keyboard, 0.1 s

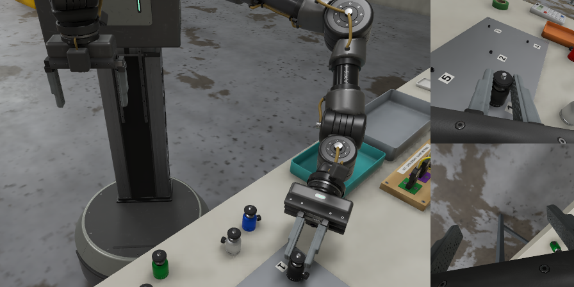R -230 358 647, 0 100 0, 100 0 6, 110. L 151 520 413, -44 35 -83, -88 0 47, 23. Camera 576, 1 58 82, 100 -2 0

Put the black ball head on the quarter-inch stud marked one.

L> e1 x23
